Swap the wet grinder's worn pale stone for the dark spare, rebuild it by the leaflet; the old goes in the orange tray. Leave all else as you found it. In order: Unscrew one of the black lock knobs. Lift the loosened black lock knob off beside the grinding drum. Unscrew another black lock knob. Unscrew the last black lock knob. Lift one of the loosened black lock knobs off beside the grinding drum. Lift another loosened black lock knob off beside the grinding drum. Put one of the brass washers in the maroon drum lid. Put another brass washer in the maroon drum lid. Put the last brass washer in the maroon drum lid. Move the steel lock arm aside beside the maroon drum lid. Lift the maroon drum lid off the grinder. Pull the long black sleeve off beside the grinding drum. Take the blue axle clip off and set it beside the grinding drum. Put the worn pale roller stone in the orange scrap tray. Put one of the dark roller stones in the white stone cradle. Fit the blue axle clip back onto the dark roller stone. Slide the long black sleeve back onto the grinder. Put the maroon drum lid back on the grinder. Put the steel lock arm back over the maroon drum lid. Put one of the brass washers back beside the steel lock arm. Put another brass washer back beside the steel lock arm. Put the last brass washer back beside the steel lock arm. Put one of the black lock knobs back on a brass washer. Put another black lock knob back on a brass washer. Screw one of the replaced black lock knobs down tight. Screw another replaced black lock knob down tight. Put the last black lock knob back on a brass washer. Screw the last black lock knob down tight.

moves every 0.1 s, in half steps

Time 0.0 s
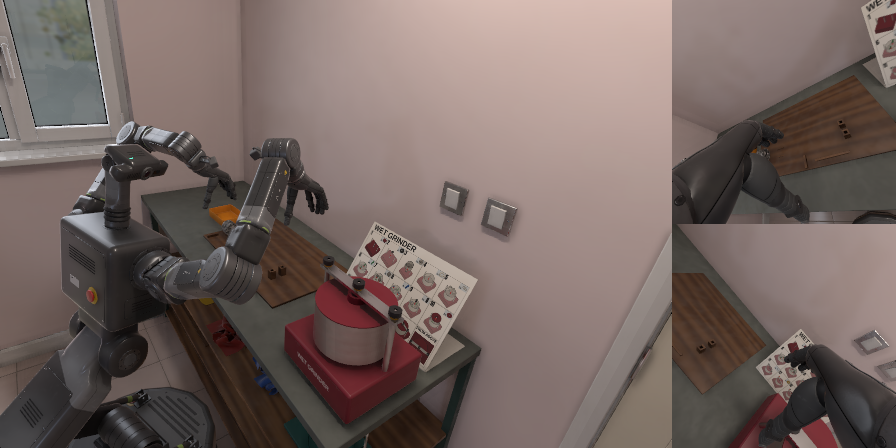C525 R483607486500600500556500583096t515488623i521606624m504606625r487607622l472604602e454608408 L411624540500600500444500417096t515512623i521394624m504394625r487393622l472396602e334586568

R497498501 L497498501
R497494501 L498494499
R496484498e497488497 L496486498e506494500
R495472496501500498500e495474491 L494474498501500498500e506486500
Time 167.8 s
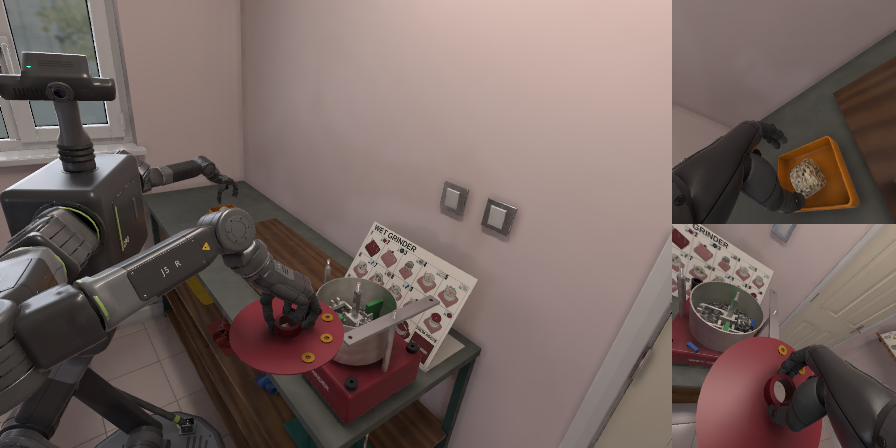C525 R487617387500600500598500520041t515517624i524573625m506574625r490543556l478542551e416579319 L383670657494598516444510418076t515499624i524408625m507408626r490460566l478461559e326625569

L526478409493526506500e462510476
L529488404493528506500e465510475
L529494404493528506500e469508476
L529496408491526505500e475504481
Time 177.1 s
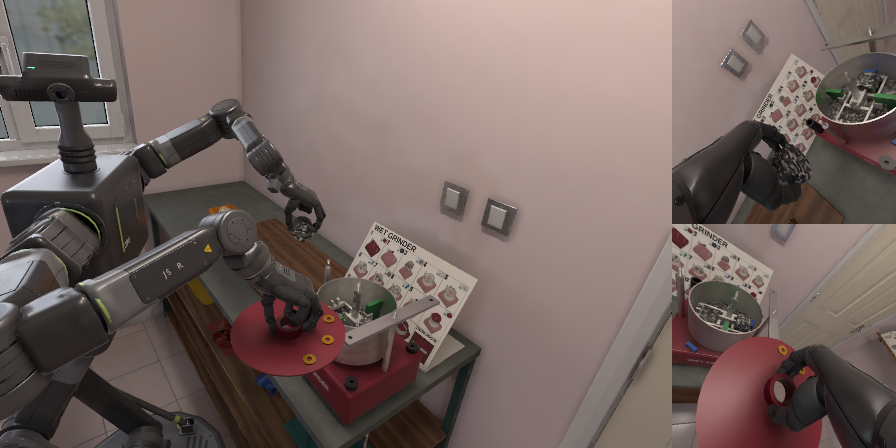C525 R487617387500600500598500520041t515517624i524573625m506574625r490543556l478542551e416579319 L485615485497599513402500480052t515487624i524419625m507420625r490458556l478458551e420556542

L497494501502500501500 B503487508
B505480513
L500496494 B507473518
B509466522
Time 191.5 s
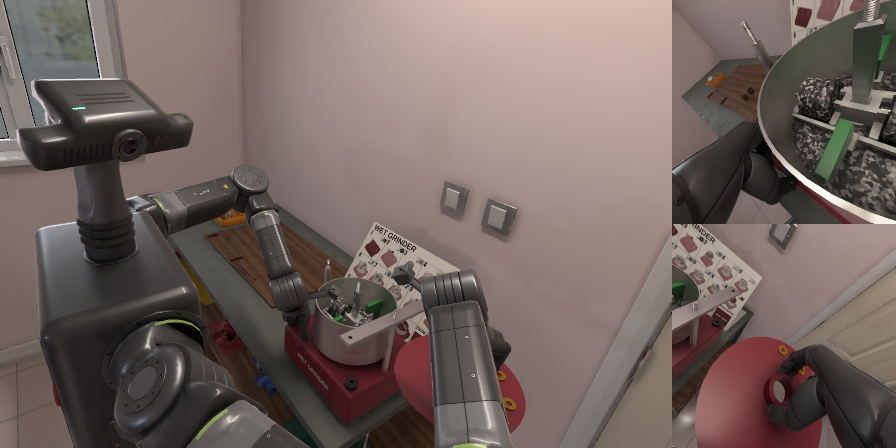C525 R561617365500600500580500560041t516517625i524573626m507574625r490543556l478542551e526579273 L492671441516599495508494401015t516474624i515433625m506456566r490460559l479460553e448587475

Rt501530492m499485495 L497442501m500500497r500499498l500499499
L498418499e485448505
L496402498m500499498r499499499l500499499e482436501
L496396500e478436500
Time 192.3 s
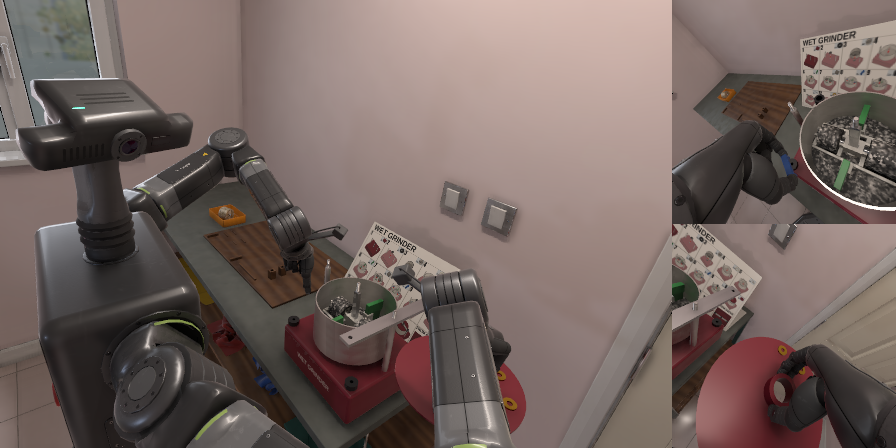C525 R561617365500600500580500560041t515517625i524573626m506574625r490543556l478542551e526579273 L492631441515599494503494400015t516474624i515433625m506455563r490458556l478458551e438564477

L506462511498548504500
L509484515498570506500
L512494518496582505500e433512537
L512496518496586505500e428518538
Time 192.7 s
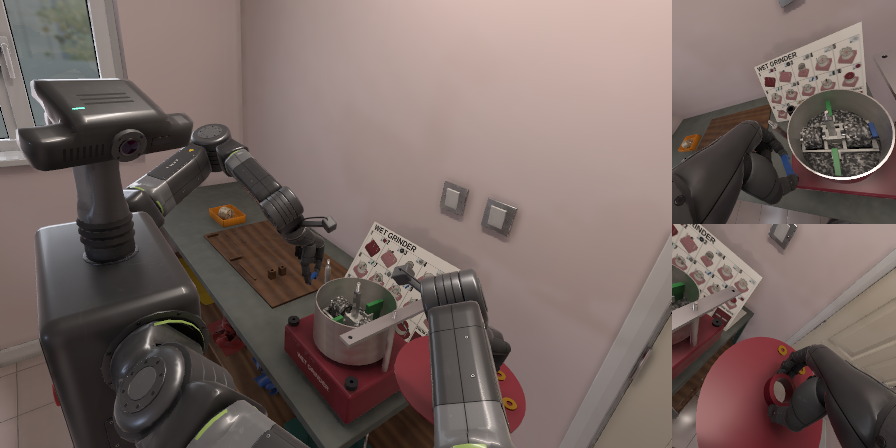C525 R561617365500600500580500560041t515517625i524573626m506574625r490543556l478542551e526579273 L495627444507599487459491409015t516474624i515433625m506455563r490458556l478458551e426564483

L513496516496588505500e434526534
L514496514496588505500e443530528
R498498499 L514496514496586505500e455526520
L515498515496586505500
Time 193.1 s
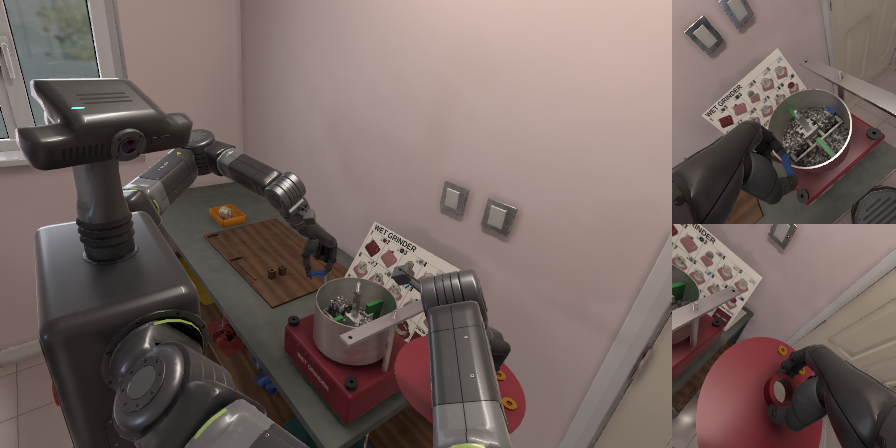C525 R561617365500600500580500560041t515517625i524573626m506574625r490543556l478542551e526579273 L497627447492598485412486454015t516474624i515433625m506455563r490458556l478458551e414569489

L515496515494586504500
L514496514494586504500
L512496513496586505500
L513496512496586505500
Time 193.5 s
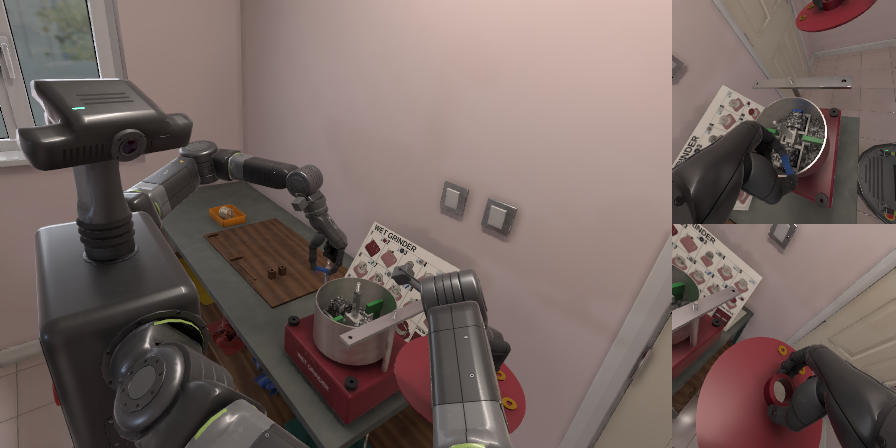C525 R561617365500600500580500560041t515517625i524573626m506574625r490543556l478542551e526579273 L501626451478597492405481525015t516474624i515433625m506455563r490458556l478458551e415576491

L513496512498588504500
L513496512500588500500t503461483r500499500e554520485
L511496511500588500500e560514479
L509496510500588500500e567512473
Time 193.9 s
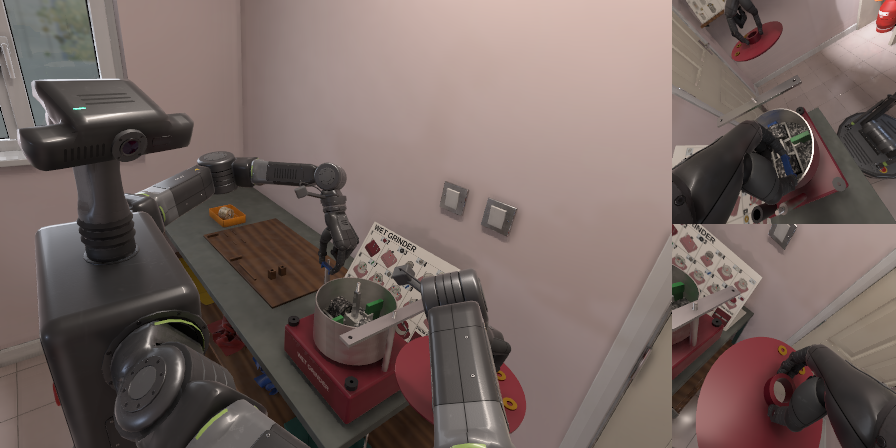C525 R561617365500600500580500560041t515517625i524573626m506574625r490543556l478542551e526579273 L504625454476597506441480578015t515474624i515433625m506455563r490457556l478458551e427581488

L509496510500588500500e565506468
L508498512500588500500
L508496512503588499500
L507496514503586499500
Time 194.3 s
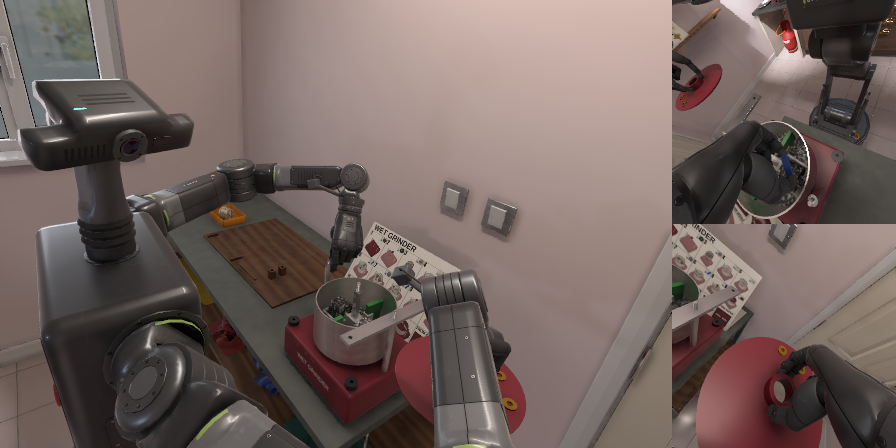C525 R561617365500600500580500560041t515517625i524573626m506574625r490543556l478542551e526579273 L507625456486597520501480598015t514474624i515433625m506455563r490457556l478458551e441583480

L507494514500586500500e555490456
L507496514500586500500e551470454
L507494514502588501500e543460453
L507496514503588499500e535460458
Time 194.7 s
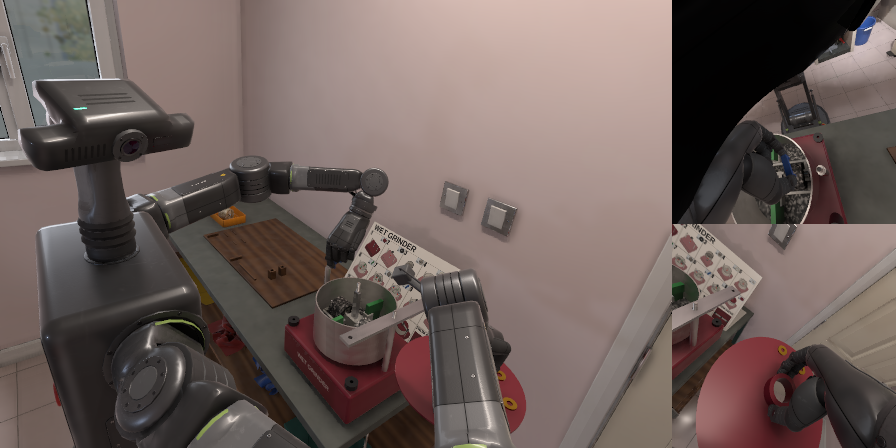C525 R561617365500600500580500560041t515517625i524573626m506574625r490543556l478542551e526579273 L509624459498597524554480582015t514474624i515433625m506455563r490457556l478458551e452578471

L505514513499566502500e526480468
L503538510496538505500
L500566506493516508500
L500590504491504511500
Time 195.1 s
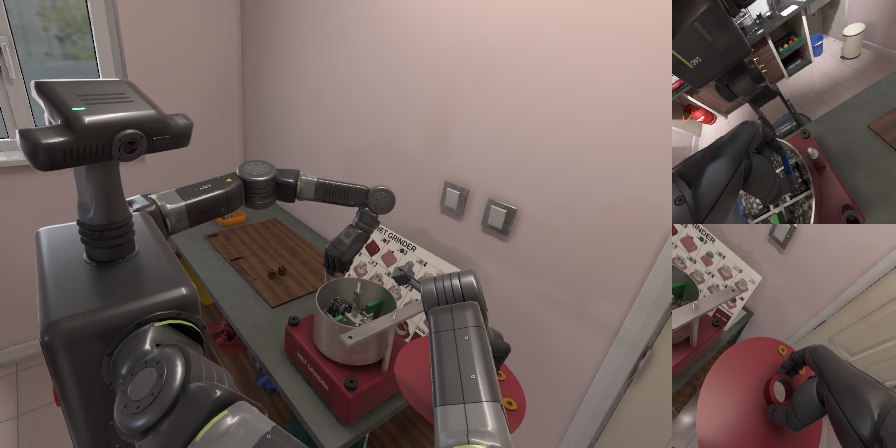C525 R561617365500600500580500560041t515517625i524573626m506574625r490543556l478542551e526579273 L511635461502598520580487559015t514474624i515433625m506455563r490457556l478458551e456580466

L499592502494498510500
L498574499494498508500e524546479
L498544499496498505500e518526482
L496514498
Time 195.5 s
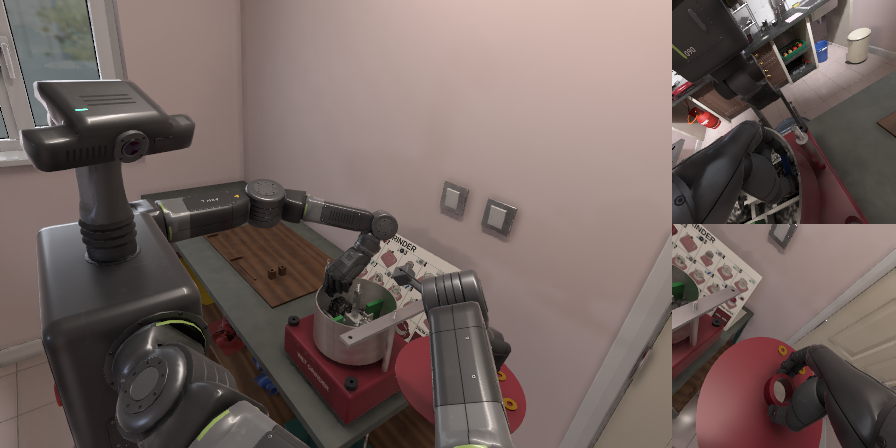C525 R561617365500600500580500560041t515517625i524573626m506574625r490543556l478542551e526579273 L511649461495599516579494561015t514474624i515433625m506455563r490457556l478458551e461590462

L496500500
hold
hold
L494504500506498492500
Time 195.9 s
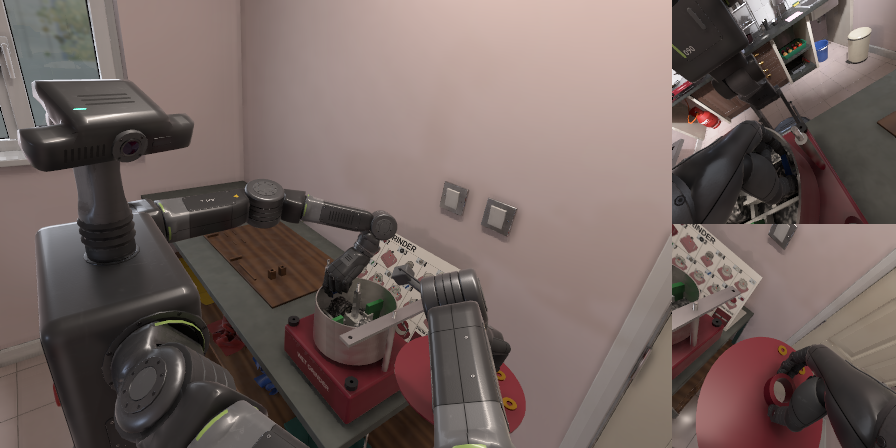C525 R561617365500600500580500560041t515517625i524573626m506574625r490543556l478542551e526579273 L511650461496599517579493561015t514474624i515433625m506455563r490457556l478458551e461590462

L486514497514496482500
L486516497511496483500
L492514499
L497508501
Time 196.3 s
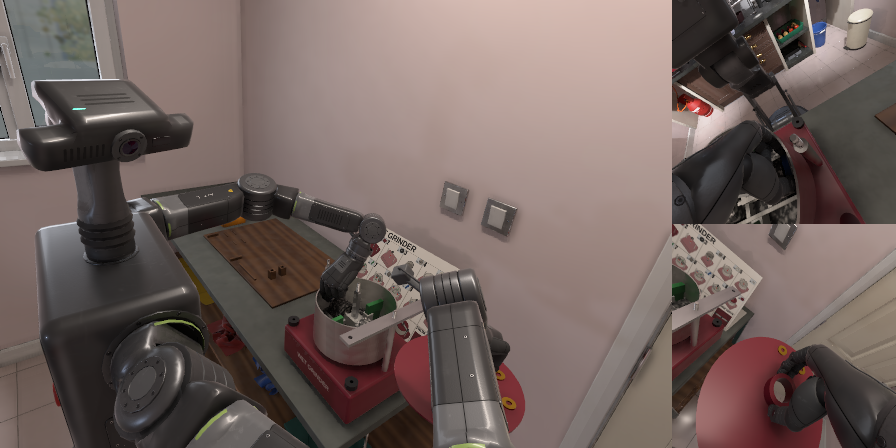C525 R560617365500600500580500560041t515517625i524573626m506574625r490543556l478542551e526579273 L510653461505597523577482562015t514474624i515433625m506455563r490457556l478458551e455589469

L501502503
L503498503
L502498505
L498500504499498502500
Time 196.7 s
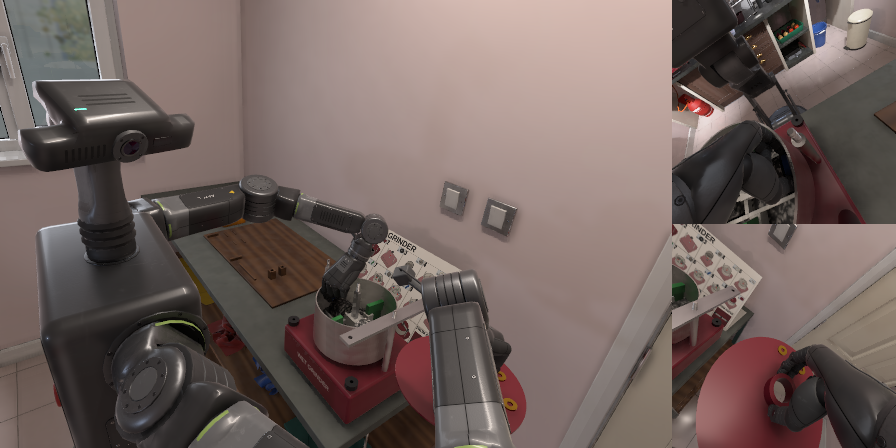C525 R561617365500600500580500560041t515517625i524573626m506574625r490543556l478542551e526579273 L511654462504597523576482562015t514474624i515433625m506455563r490457556l478458551e456590468

L497502501497498503500
L499502502496500505500
L499502502494502508500
L497502501494500510500t506461483
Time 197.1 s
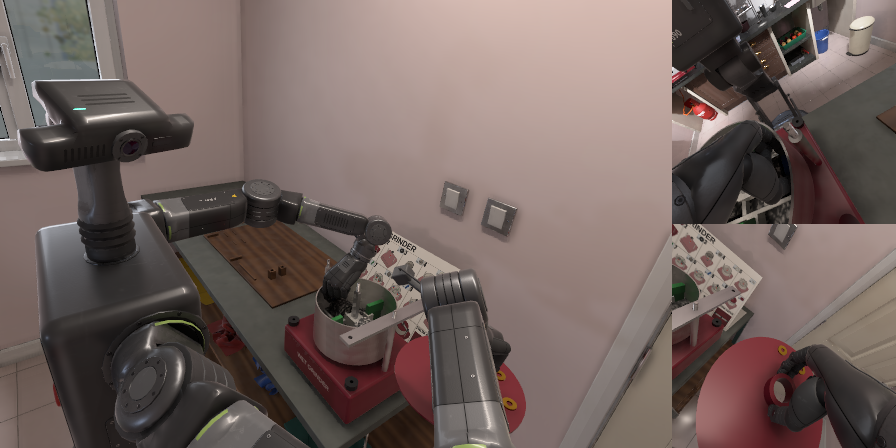C525 R561617365500600500580500560041t515517625i524573626m506574625r490543556l478542551e526579273 L511654462499598519577489562015t514474624i515433625m506455563r490457556l478458551e458592465

L498504499492500510500
hold
L496502500499500502500
hold
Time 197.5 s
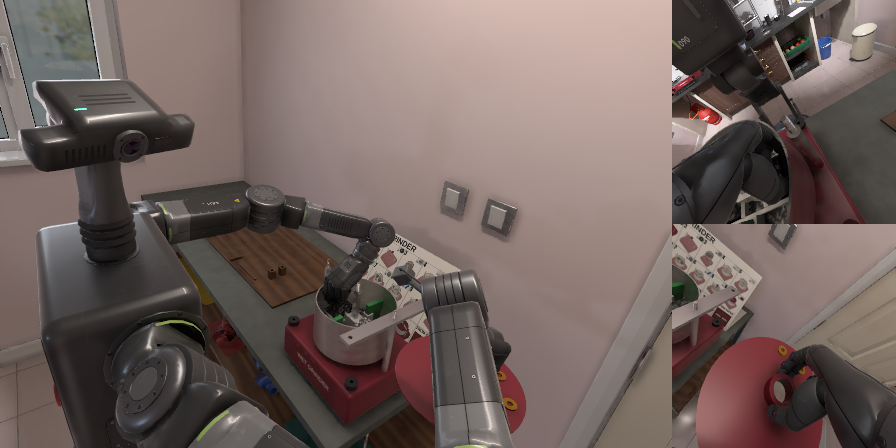C525 R561617365500600500580500560041t515517625i524573626m506574625r490543556l478542551e526579273 L511655461496599516577493563015t514474624i515433625m506455563r490457556l478458551e460594463

L496500500500500500500
hold
hold
L497502501
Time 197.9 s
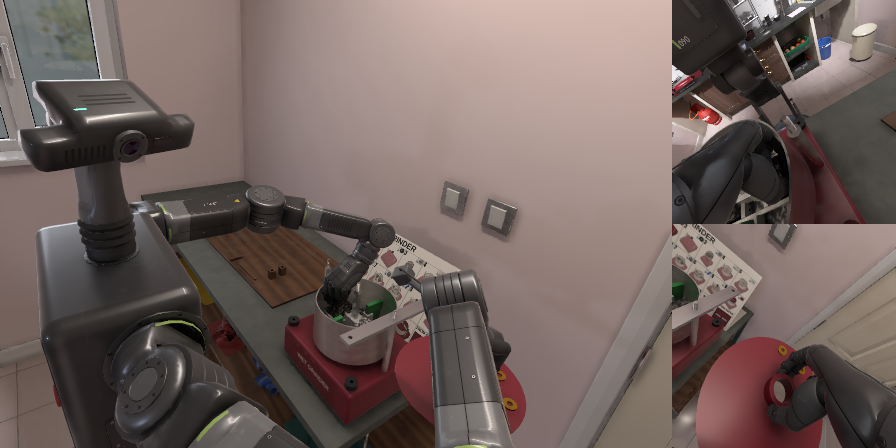C525 R561617365500600500580500560041t515517625i524573626m506574625r490543556l478542551e526579273 L511656461495599516577493563015t514474624i515433625m506455563r490457556l478458551e460594462

L497508501
L496510500
L496512500
L497516501
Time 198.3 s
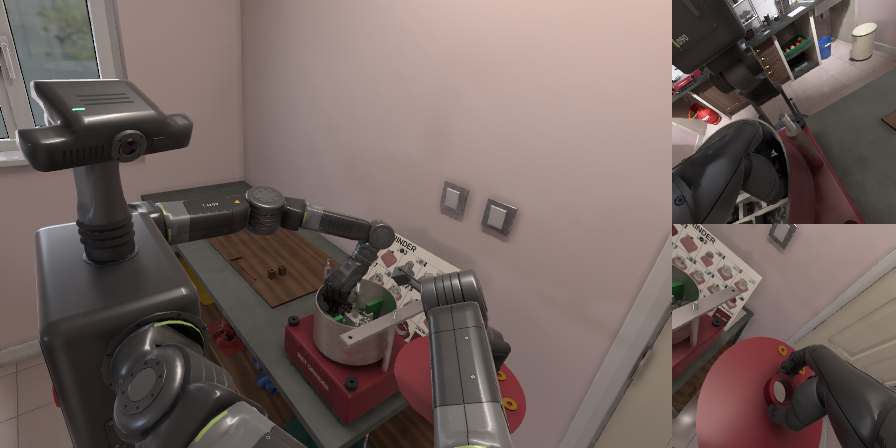C525 R561617364500600500580500560041t515517625i524573626m506574625r490543556l478542551e526579273 L511657461496599516577493563015t515474624i515433625m506455563r490457556l478458551e461595462

L497518501
hold
hold
L497510503
L497504503
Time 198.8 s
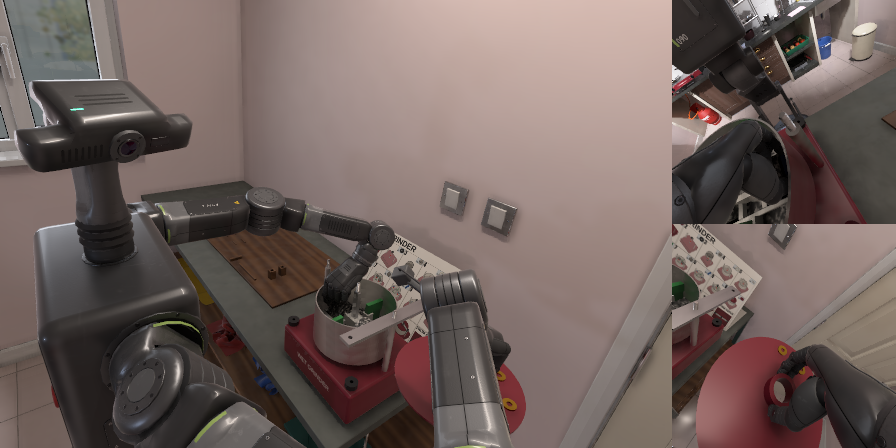C525 R561617364500600500580500560041t515517625i524573626m506574625r490543556l478542551e526579273 L511657461496599516577493563015t515474624i515433625m506455563r490457556l478458551e461595462

L497498503
L497494503
L497492503
L495492502
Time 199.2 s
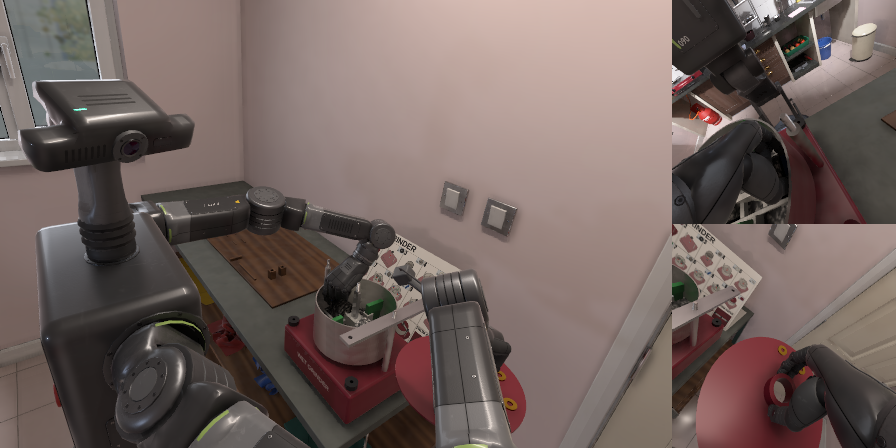C525 R561617365500600500580500560041t515517625i524573626m506574625r490543556l478542551e526579273 L511656461495599516578494563015t514474624i515433625m506455563r490457556l478458551e461595462

L496492500
L496490500
hold
hold
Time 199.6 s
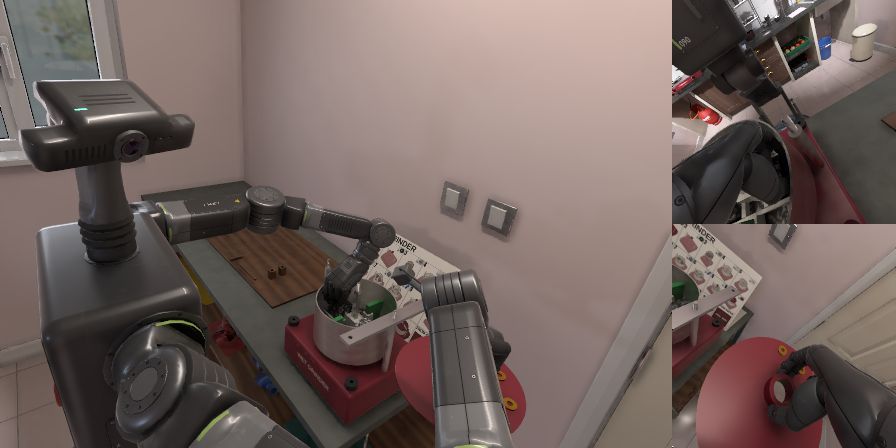C525 R561617365500600500580500560041t515517625i524573626m506574625r490543556l478542551e526579273 L511655461495599516577494563015t514474624i515433625m506455563r490457556l478458551e461594462

hold
L495498502
L495502502t505470489i505529489
Lt502489498i502510498
Lt500501500i500499500
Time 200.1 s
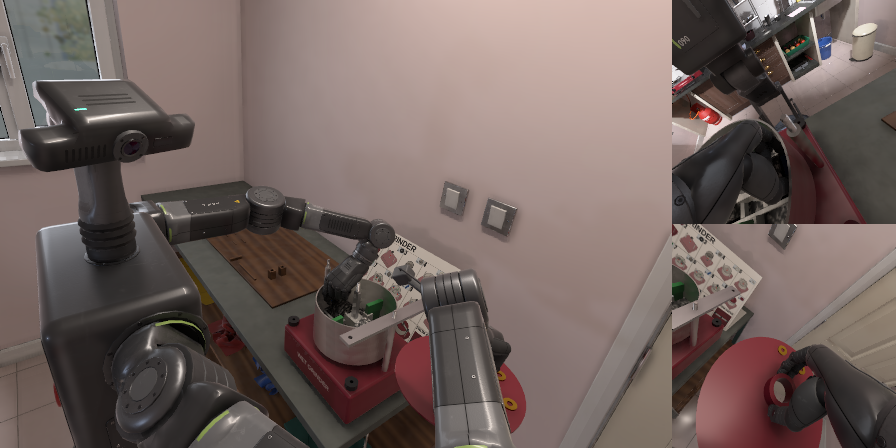C525 R561617365500600500580500560041t515517625i524573626m506574625r490543556l478542551e526579273 L511656461495599516577494563016t514475624i515432625m506455563r490457556l478458551e460595462

Li499499500
Lt500501500i500498500
L497498501t500502500i500498500
Lt500506500i500495500m500500502r500501501l500501501
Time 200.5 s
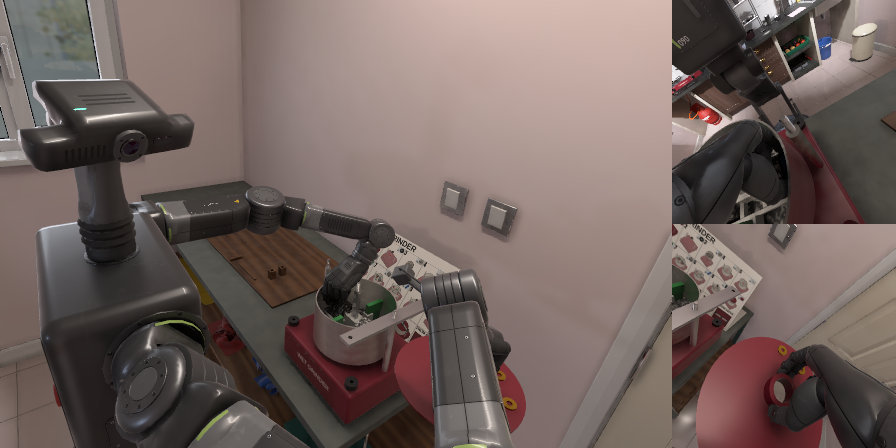C525 R561617365500600500580500560041t515517625i524573626m506574625r490543556l478542551e526579273 L511656462495599516577493563020t514477624i515429625m506455563r490457556l478458551e460595462

Lt501508500i500491500m500501506r500500503
Lt501506500i500493500r500501504l500501504
Lt501502500i500498500m500500506r500503505l501503505
L496496500m500500506r500502506l501502506
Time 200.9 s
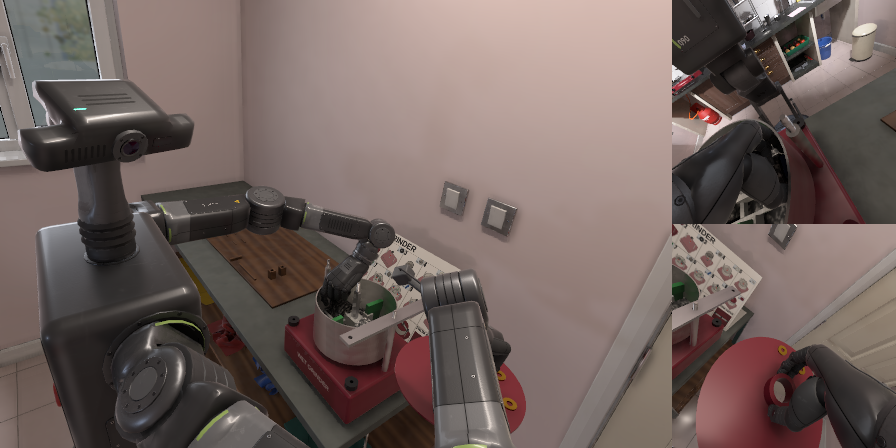C525 R561617365500600500580500560041t515517625i524573626m506574625r490543556l478542551e526579273 L511656462495599516577493563030t514484624i515422625m506456569r490459560l478460554e461595462

L496482500l500500503e503484499
L496464500r500499503l500499503
L496440498502502494500m500500501r500500502l500500502
L496420498506504492500m500500501
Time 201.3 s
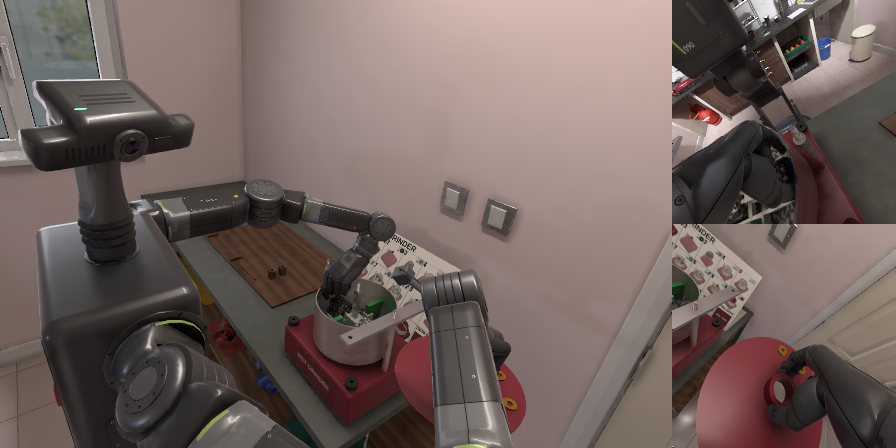C525 R561617365500600500580500560041t515517625i524573626m506574625r490543556l478542551e526579273 L511649461497599517578492562029t515484624i515423625m506456573r490459565l478461559e459589464

L494406500508504490500
L494400500508504490500e484438508
L497412503506496490500e485444505
L500436506504484491500e488464504
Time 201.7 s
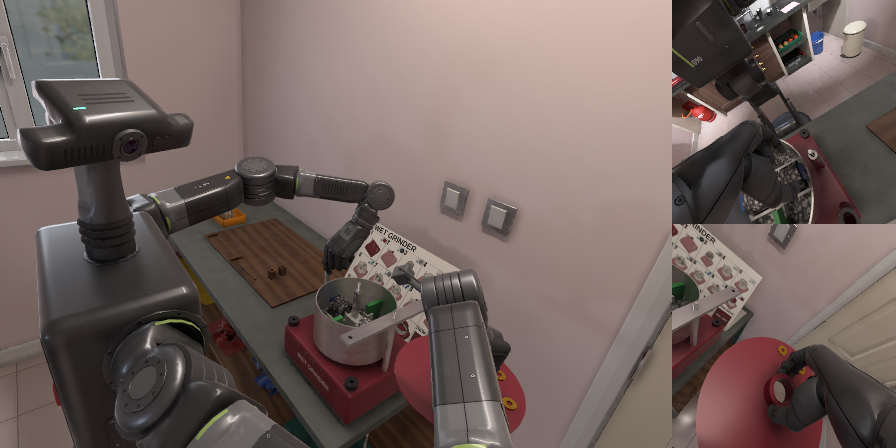C525 R561617365500600500580500560041t515517625i524573626m506574625r490543556l478542551e526579273 L511628462505597523577482561029t515484624i515423625m506456574r490460566l478461559e455577467

L507466516499456491500e491488507
L514488525495430491500e488504513
L515500528493418491500e483510521
L515500528493416491500e472508527
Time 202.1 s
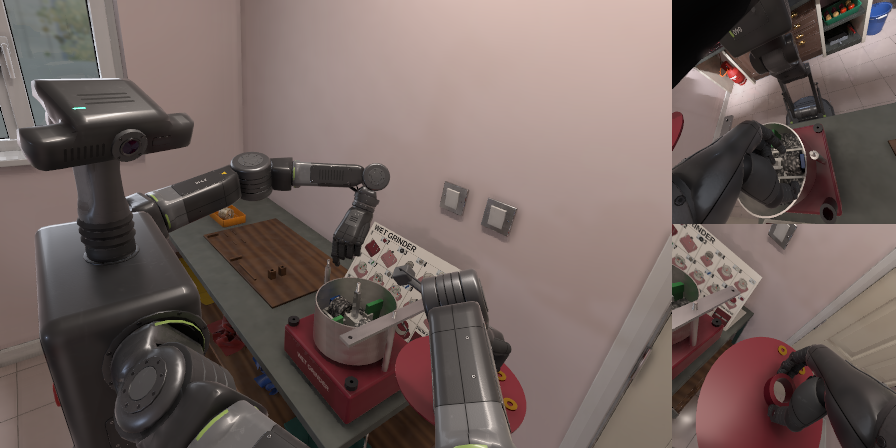C525 R561617365500600500580500560041t515517625i524573626m506574625r490543556l478542551e526579273 L514624466501598522541480589029t515484624i515423625m506456574r490460566l478461559e452576470

L513500527493416491500e465506533
L513498527494416489500
L513500527494416489500
L514500529494416489500
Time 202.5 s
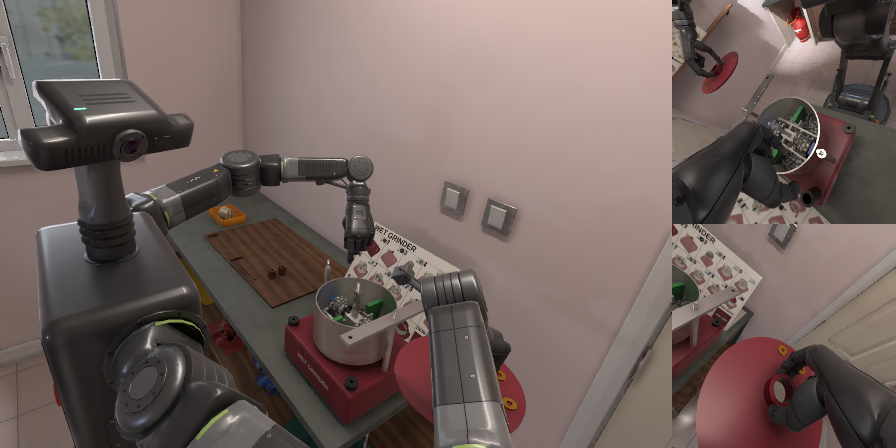C525 R561617365500600500580500560041t515517625i524573626m506574625r490543556l478542551e526579273 L517625471495598517486483597029t515484624i515423625m506456574r490460566l478461559e443577478

L514500529493416491500e445494534
L513500527493416491500e447488530
Rt501529492i497484496m500485495 L513500527496416490500e444486527
L512502529496416490500e450482521
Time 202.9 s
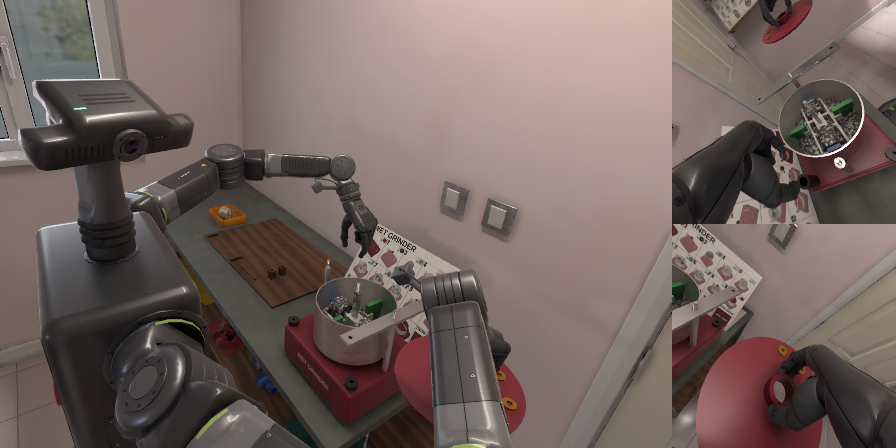C525 R561617365500600500580500560041t515517624i524573626m506574625r490543556l478542551e526579273 L521625478494600507424490564029t515484624i515423625m506456574r490460566l478461559e431575484

L512500529496416490500e458474513
L511502526496418490500e470468505
L511512522496426490500e479466498
L508528518497440492500e492474494
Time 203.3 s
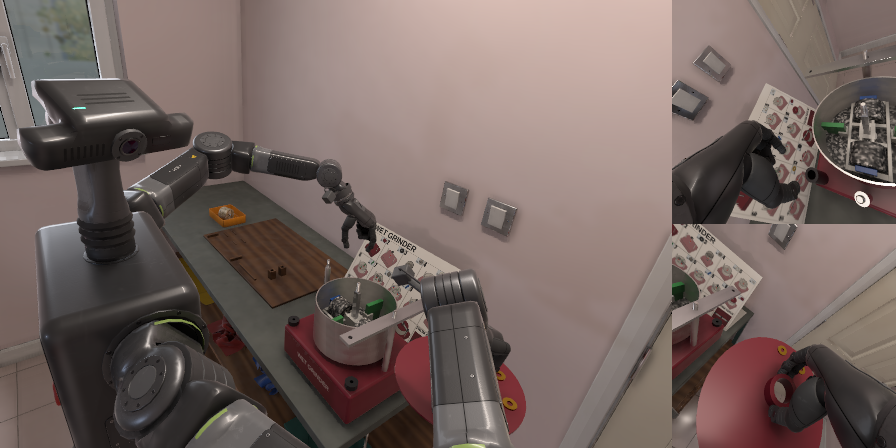C525 R561617365500600500580500560041t514517624i523573625m506574625r490543556l478542551e526579273 L524627484498600501400498509029t515484624i515423625m506456574r490460566l478461559e424569486

L503556510498466495500e505498498
L501578503e512522503
L497582501e514530503
L496564500
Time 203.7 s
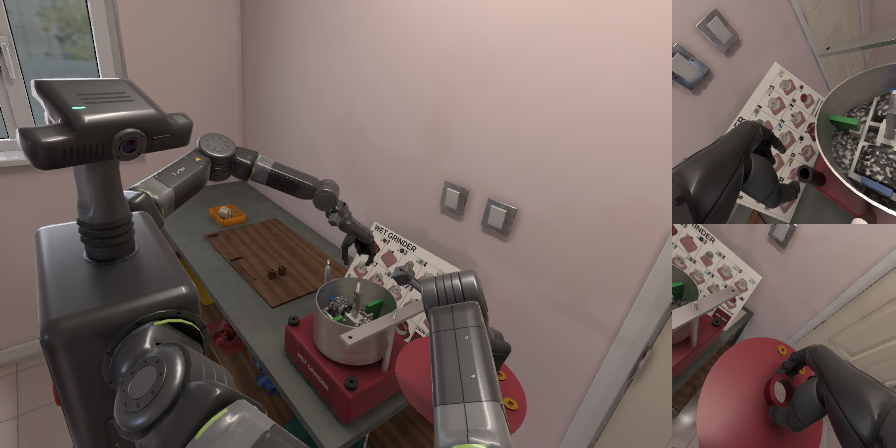C525 R561617365500600500580500560041t514517624i523573625m506574625r490543556l478542551e526579273 L526642485500600500400500494029t515484624i515423625m506456574r490460566l478461559e426571486

L496534500
L496510498500500500500
Rt503530492
hold
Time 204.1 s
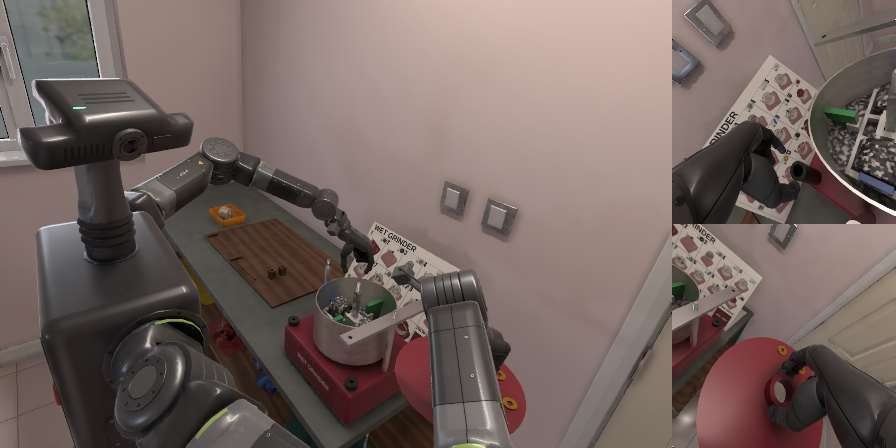C525 R561617365500600500580500560041t514517624i523573625m506574625r490543556l478542551e526579273 L525646485500600500400500494029t515484624i515423625m506456574r490460566l478461559e427574486

L497500501
L497516501
L496532500
L495538502
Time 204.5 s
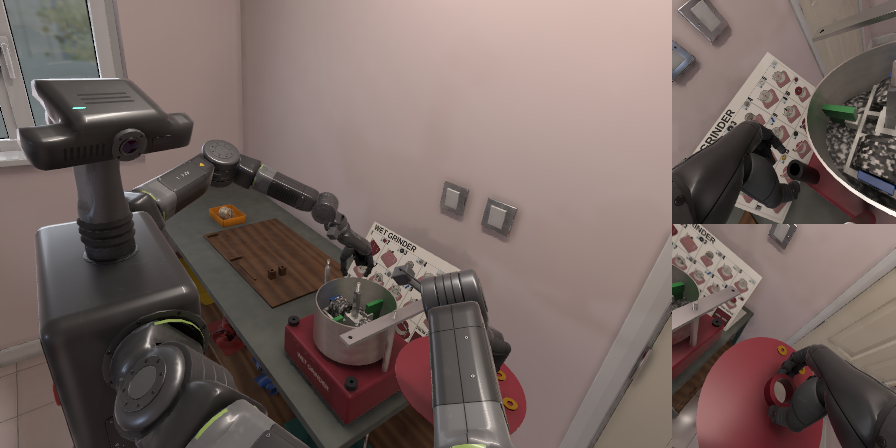C525 R561617365500600500580500560041t514517624i523573626m506574625r490543556l478542551e526579273 L525650485500600500400500494029t515484624i515423625m506456574r490460566l478461559e427575486

L497532501
L496530500
L496524500
L496514500
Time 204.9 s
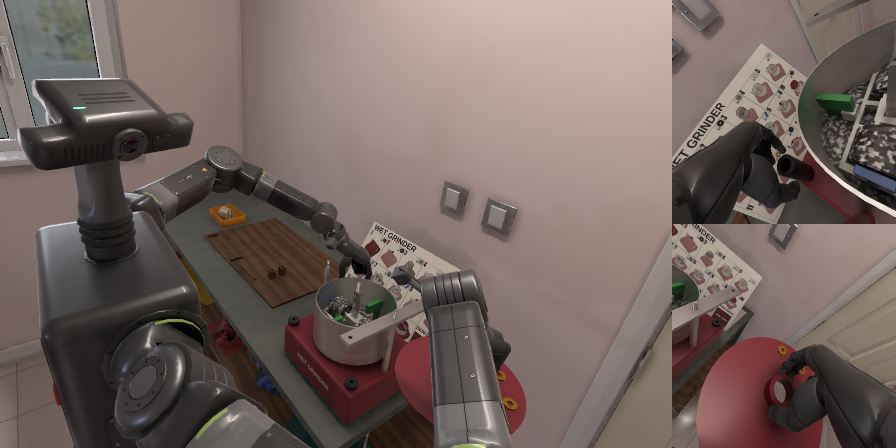C525 R561617365500600500580500560041t514517624i523573626m506574625r490543556l478542551e526579273 L525657485500600500400500494029t515484624i515423625m506456574r490460566l478461559e428579486

hold
L497498501
Lt500497500i500503500
Lt500495500i500505500
Rt504530492i499485496
Lt500496500i500505500
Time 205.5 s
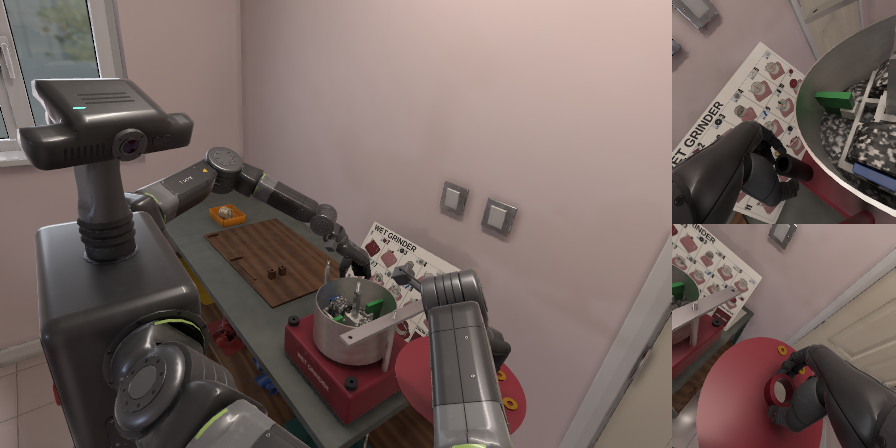C525 R561617365500600500580500560041t514517624i523573625m506574625r490543556l478542551e526579273 L525658485500600500400500494024t515480624i515426625m506456574r490460566l478461559e429580486

Lt500496500i500505500
Li500505500
Lt500496500i500505500
Lt500496500i500505500
